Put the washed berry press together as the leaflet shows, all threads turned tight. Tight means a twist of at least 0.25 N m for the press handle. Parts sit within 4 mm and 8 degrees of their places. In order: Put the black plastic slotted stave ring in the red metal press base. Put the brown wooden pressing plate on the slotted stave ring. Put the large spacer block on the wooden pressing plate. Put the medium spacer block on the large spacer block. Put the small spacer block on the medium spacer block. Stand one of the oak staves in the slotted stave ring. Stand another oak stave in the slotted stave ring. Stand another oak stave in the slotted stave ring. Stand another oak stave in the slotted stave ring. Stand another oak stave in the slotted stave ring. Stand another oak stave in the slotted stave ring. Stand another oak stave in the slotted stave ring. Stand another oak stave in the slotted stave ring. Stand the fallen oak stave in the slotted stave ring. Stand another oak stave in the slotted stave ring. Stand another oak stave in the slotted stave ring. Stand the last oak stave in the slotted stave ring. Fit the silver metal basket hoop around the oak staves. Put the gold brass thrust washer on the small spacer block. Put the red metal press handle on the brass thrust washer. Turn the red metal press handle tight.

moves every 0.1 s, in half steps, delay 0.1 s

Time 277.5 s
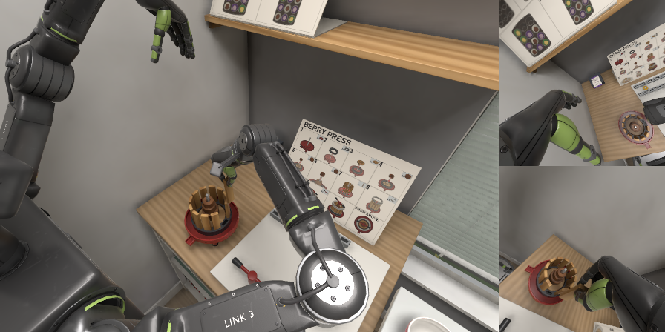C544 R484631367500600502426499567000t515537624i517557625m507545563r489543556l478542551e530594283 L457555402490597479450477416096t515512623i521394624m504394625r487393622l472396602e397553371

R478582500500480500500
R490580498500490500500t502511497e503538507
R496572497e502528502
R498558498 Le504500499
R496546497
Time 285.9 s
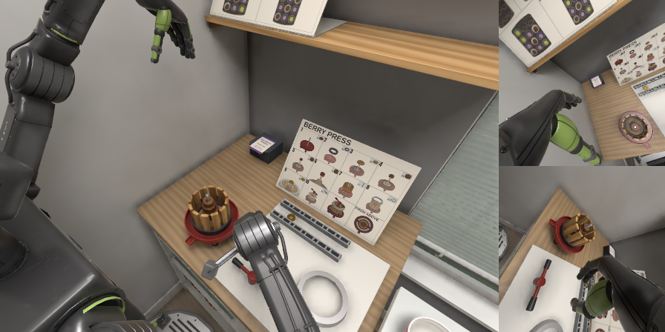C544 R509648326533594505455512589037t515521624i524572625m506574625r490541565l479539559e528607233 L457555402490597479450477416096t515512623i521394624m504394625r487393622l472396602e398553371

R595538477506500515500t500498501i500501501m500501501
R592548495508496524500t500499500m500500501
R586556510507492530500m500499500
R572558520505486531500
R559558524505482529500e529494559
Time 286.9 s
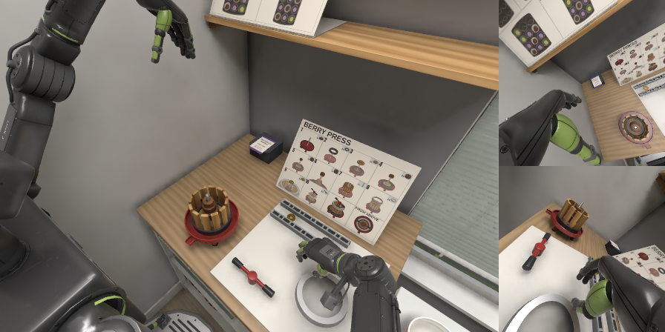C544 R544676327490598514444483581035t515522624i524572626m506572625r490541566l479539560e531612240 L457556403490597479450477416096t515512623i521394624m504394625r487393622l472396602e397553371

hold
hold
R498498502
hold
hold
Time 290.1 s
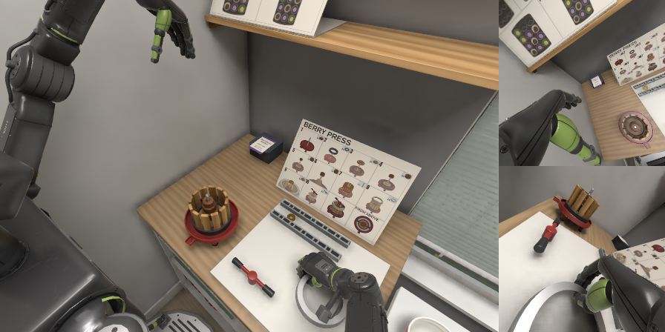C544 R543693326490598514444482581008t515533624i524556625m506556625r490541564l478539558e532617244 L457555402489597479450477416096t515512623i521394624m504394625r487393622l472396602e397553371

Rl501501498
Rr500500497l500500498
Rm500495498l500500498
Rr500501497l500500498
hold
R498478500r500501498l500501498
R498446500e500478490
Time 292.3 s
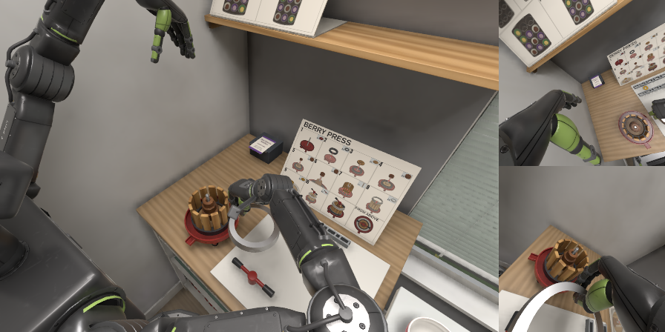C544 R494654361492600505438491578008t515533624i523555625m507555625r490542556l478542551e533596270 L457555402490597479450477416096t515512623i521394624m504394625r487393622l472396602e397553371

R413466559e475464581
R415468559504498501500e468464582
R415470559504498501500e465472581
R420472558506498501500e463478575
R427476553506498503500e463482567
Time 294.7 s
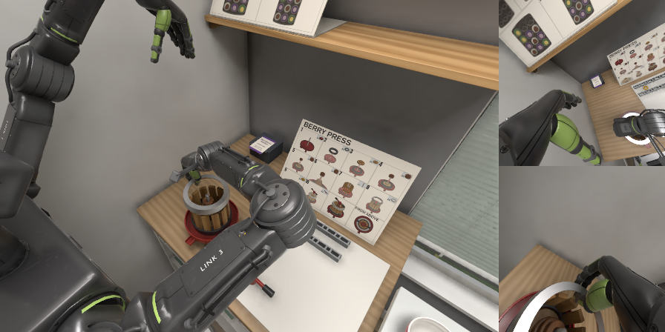C544 R456652390494599508435490575007t515534624i524555625m506556625r489543556l478542551e515585308 L457555402490597479450477416096t515512623i521394624m504394625r487393622l472396602e397553371

R498522498
R500520498
R498520498
R498518498
R498518498
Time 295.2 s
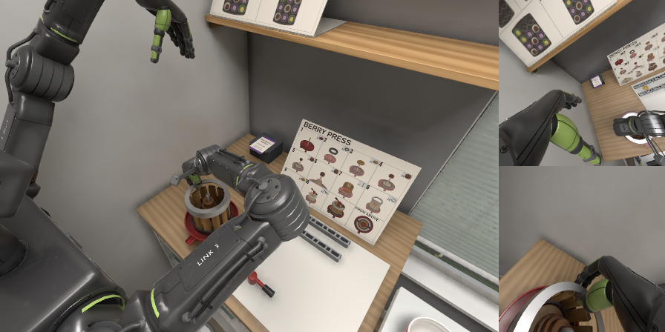C544 R456658390497600506435494576007t515534624i524555625m506556625r489543556l478542551e514586311 L457555403490597479450477416096t515512623i521394624m504394625r487393622l472396602e397553371

R498516498
R498514498
R498514498
R498512498
R498508498t503512496
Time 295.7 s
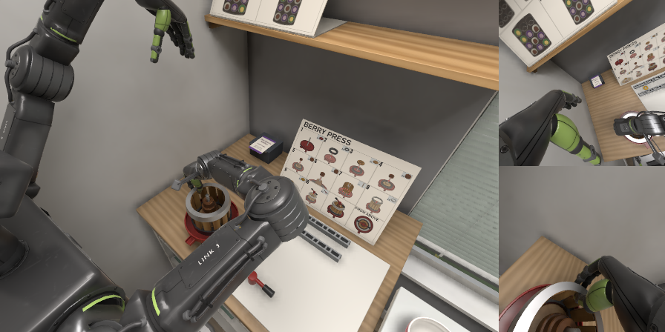C544 R456662390497600506435493576008t514534624i524556625m506556625r489543556l478542551e514588312 L457555402490597479450477416096t515512623i521394624m504394625r487393622l472396602e397553371

hold
hold
hold
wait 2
R499498496
Rt502508498i499496499m500496499e498498502
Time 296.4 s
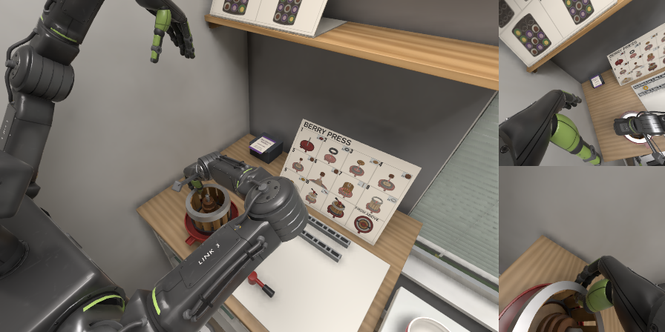C544 R456663390497600506435494576007t514534624i524556625m506556625r489543556l478542551e514589312 L457555402490597479450477416096t515512623i521394624m504394625r487393622l472396602e397553371

Rt501503499i500498499m500499499
R498498498t500499500i500501500m500501500
Rt500497500i500503500m500503500
Rt500496500i500505500m500505500
Rt501489500i500513500m500512500r500498504l501498504
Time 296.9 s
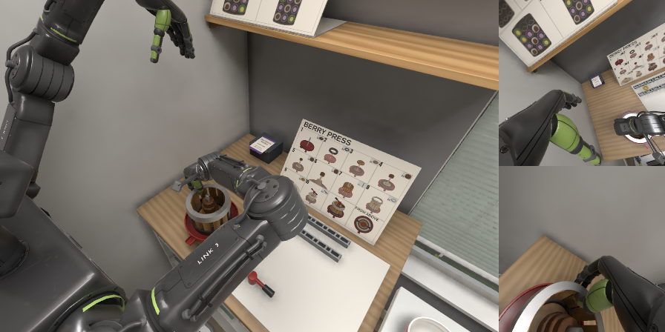C544 R456663390497600506435494576011t514532624i524557625m506558625r489543556l478542551e514588312 L457555403490597479450477416096t515512623i521394624m504394625r487393622l472396602e397553371

Rt501492500r500499504l500499503
Rt501496500i499507500r500498507l501498506
Rr500500504l500499503
Rr500500503l500500503
R498494498r500500502l500500502
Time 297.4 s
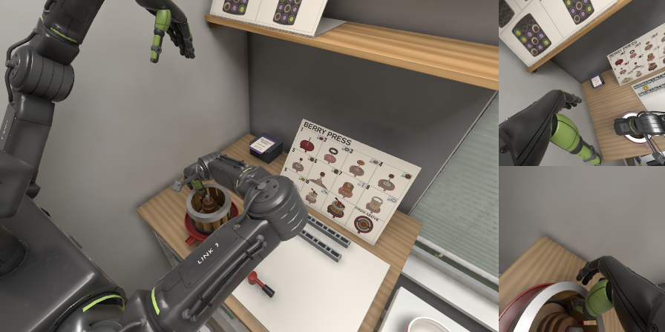C544 R456663390497600506435494576031t515523624i524570625m506570625r490541562l478539556e514588312 L457555403490597479450477416096t515512623i521394624m504394625r487393622l472396602e397553371

R498474498r500500502
R498452498r500500502l501500501
R498438498l501500501
R498438498r500499501e500478488
R500458498
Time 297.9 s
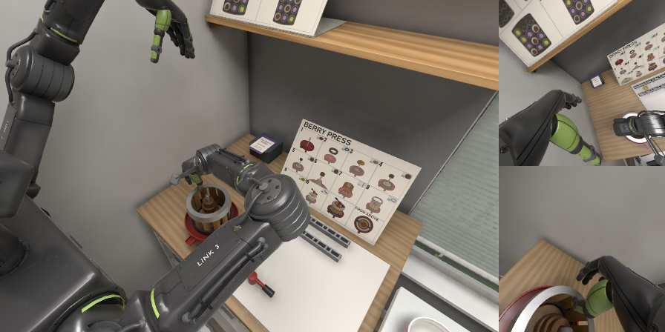C544 R456655390497600506435494576031t515524624i524570625m506570625r490541565l479539559e514585310 L457555403490597479450477416096t515512623i521394624m504394625r487393622l472396602e397553371

hold
hold
hold
hold
hold
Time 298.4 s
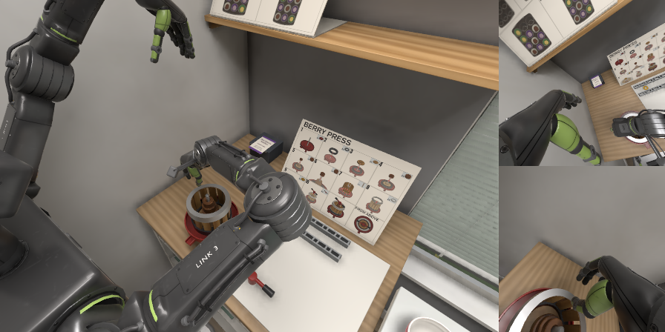C544 R456650390497600506435494576031t515524624i524570625m506570625r490540566l479539559e514583309 L457555403490597479450477416096t515512623i521394624m504394625r487393622l472396602e397553371

Rt500496501i500506501m500496498
Rt500486502i498517502m499483486
Rt500476501i495525501m499477470
Rt500473499i494524498m500482461
Rt500478497i494518496m501492467
Ri496510497m501498485
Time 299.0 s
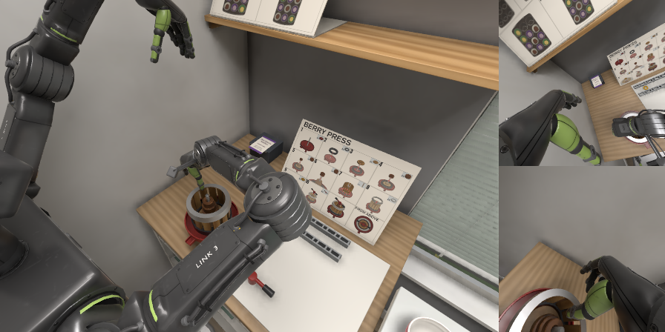C544 R456650390497600506435494576056t515500626i519595627m505546594r490540566l479539559e514583309 L457555403490597479450477416096t515512623i521394624m504394625r487393622l472396602e397553371

Rm501498493
Rm500500496
Rm500500497
hold
hold
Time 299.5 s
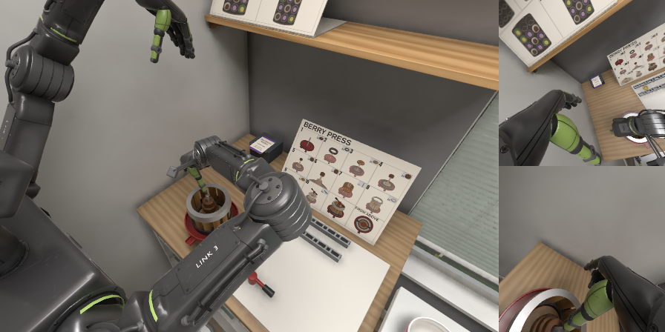C544 R456650390497600506435494576072t515488623i515605624m506544575r490540566l479539559e514583309 L457555403490597479450477416096t515512623i521394624m504394625r487393622l472396602e397553371

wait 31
R529504497503500496500t500511501i500484500
R561512496503502492500i500482498
R584520493503502492500t500513500i500485493
R590524492503500492500t500510496i501487484e534532467
R594526493503500494500t500512489i501489487e532534465
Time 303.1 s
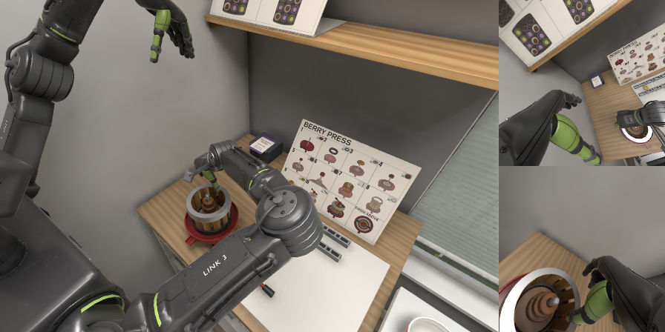C544 R467653389501600508435495576050t515500624i515587621m506544575r490540566l479539559e519587305 L457555403490597479450477416096t515512623i521394624m504394625r487393622l472396602e397553371

R594528493503502494500t501512484i500497493e530538466
R594530493503500492500t501510487i500499498e527542468
R592530493503500492500t499501500i500498498m500500499e523540471
R592532493503500492500t499499501i500498499m500500499e518538477
R592534493503500492500t500501498e516540478
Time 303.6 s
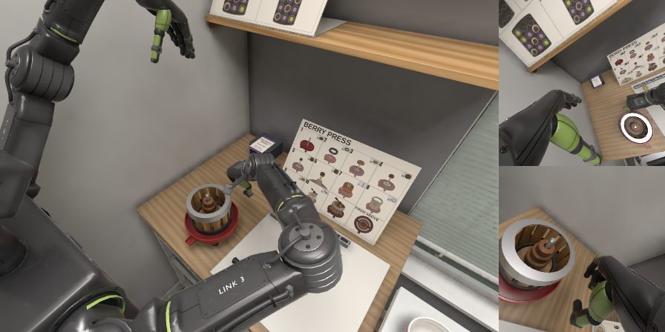C544 R496662388507599511435496576030t516515611i516576607m506544574r490540566l479539559e526596295 L457555402490597479450477416096t515512623i521394624m504394625r487393622l472396602e397553371

R592536493503500494500t500506495i500498500m500500498r500500498l500500499e513542482
R590538492503500494500t501502496i500501500m500500501r500500501l500500501e510542487
R589538490503498492500t500499500i500498500m500500501r501500500l501500500e508540491 Le504502499
R584538491503498492500t500499500i500501500r500500501l500500501e503536492
R577538490503498492500
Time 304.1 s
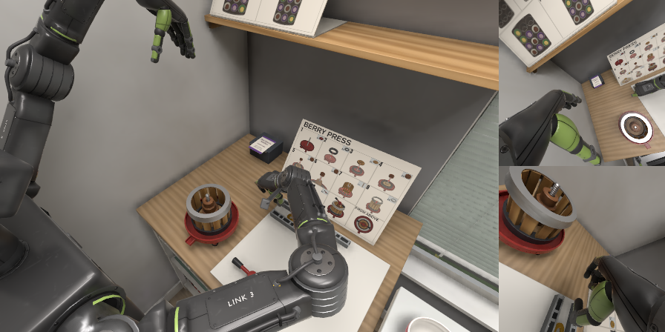C544 R522673386513598514434498575027t516518607i516574607m506544574r490540566l479539559e530607290 L457556402490597479450477416096t515512623i521394624m504394625r487393622l472396602e397553371

R568532493503498492500
R560532494503498492500
R550530494503498494500
R529532495503498496500
R511532498503498496500
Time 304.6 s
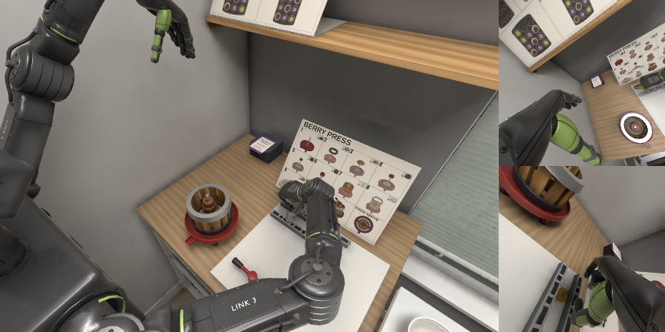C544 R539682384517597517433499574027t516518607i516576607m506544574r490540566l478539560e530616290 L457555402490597479450477416096t515512623i521394624m504394625r487393622l472396602e397553371

R500520500
hold
hold
hold
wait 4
R499518496
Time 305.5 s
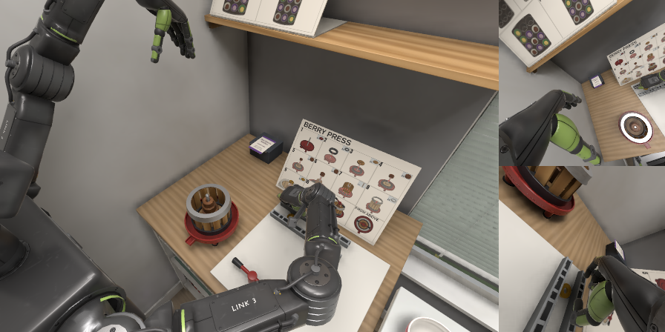C544 R540686384518597518432500573027t516518607i516576607m506544574r490540566l478539560e529619291 L457555402489597479450477416096t515512623i521394624m504394625r487393622l472396602e397553371

R501538494
R501548494e492524511
R498542498500500498500
R496536497
R496526497
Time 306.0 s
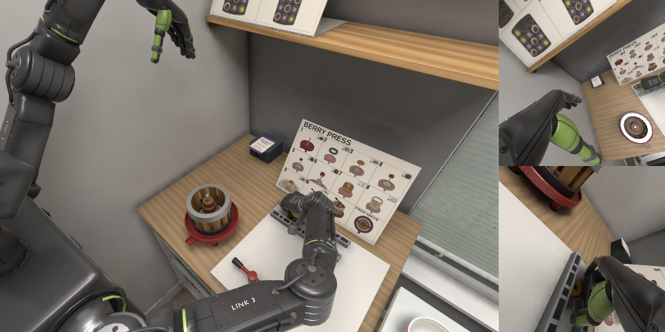C544 R541695383519597517432500573027t516518607i516576607m506544574r490540566l478539560e528624292 L457555402489597479450477417096t515512623i521394624m504394625r487393622l472396602e397553371

R498514500
hold
hold
Rt501505500i500496501
hold
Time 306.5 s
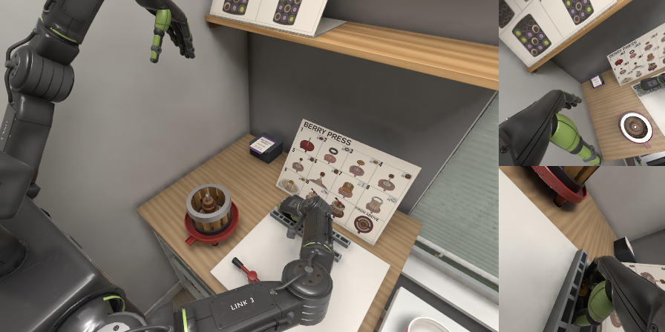C544 R541699383519597518432500573027t516518607i516575607m506544574r490540566l478539560e528626292 L457555402490597479450477416096t515512623i521394624m504394625r487393622l472396602e397553371

Ri501496501
Rt500502500i500496501
Ri500496501
Rt500502500i500495501
Rt501503499i501495500
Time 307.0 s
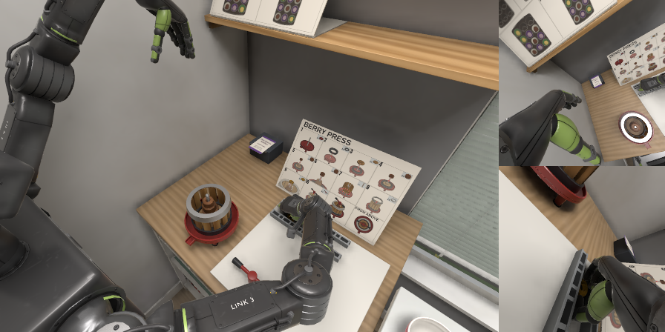C544 R540699383519597518432500573018t517523607i517570607m506544574r490540566l478539560e528626293 L457555402490597479450477416096t515512623i521394624m504394625r487393622l472396602e397553371

Rt501502500i500500501
R499502496t500501499i500498499r500500499l501500499
Rt500503499i501496499m500500497r500500497l501500497
Ri501495498
Rt500504499i501495499m500500497r500500497l501500497
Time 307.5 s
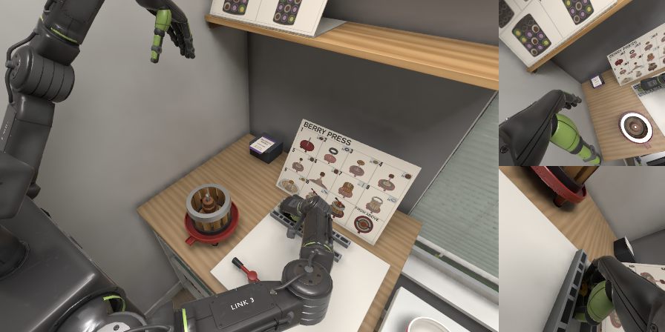C544 R541699383519597518432500573016t517525606i517567607m506544573r490540565l479539559e528626292 L457555402490597479450477416096t515512623i521394624m504394625r487393622l472396602e397553371

Rt500504499m500500497r500500497
Rm500500497l501500498
Rm500500497r500500497l500500498
R496496497m500500497l500500498
R496468497m500500497r500501497l500500498
